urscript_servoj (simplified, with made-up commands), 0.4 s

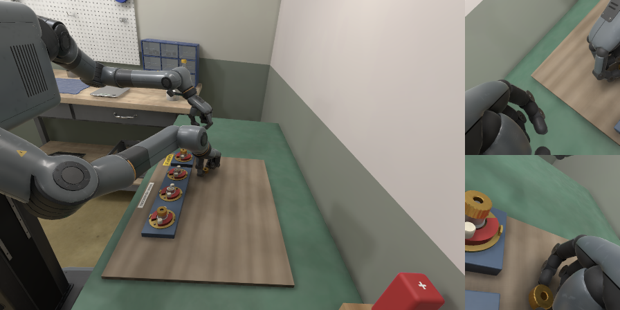R joints 48 6 -66 73 38 -49 13, 535 199 13, 1 2 -100, 50 87 2, 14, tips 18 24 108, 26 66 109, 6 44 74, -13 40 66. L joints -11 59 2 119 56 -60 4, 499 387 109, 0 0 -100, -96 29 0, 5, tips 17 -31 107, 25 -62 109, 6 -43 74, -13 -40 67. Torso joints 743. Base. Camera 558 -513 512, 8 86 -51, 99 -4 10
right: servoj([0.8413, 0.1046, -1.1505, 1.2751, 0.6705, -0.8479, 0.2232])
right: rq_move(217)
right: set_thumb([0.018, 0.024, 0.108])
right: set_index([0.026, 0.066, 0.109])
right: set_middle([0.006, 0.044, 0.074])
right: set_ring([-0.013, 0.040, 0.066])
left: servoj([-0.1884, 1.0213, 0.0363, 2.0796, 0.9766, -1.0444, 0.0743])
left: rq_move(242)
left: set_thumb([0.017, -0.031, 0.107])
left: set_index([0.025, -0.062, 0.109])
left: set_middle([0.006, -0.043, 0.074])
left: set_ring([-0.013, -0.040, 0.067])
set_torso([0.743])
set_base([0.000, 0.000, 0.0000])

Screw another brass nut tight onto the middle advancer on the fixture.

right: servoj([0.8395, 0.1018, -1.1523, 1.2673, 0.6677, -0.8410, 0.2218])
right: rq_move(232)
right: set_thumb([0.018, 0.028, 0.107])
right: set_index([0.025, 0.061, 0.108])
right: set_middle([0.006, 0.044, 0.072])
right: set_ring([-0.013, 0.040, 0.064])
left: set_thumb([0.017, -0.031, 0.108])
left: set_index([0.025, -0.061, 0.109])
left: set_middle([0.006, -0.043, 0.075])
set_base([0.000, 0.000, -0.0003])
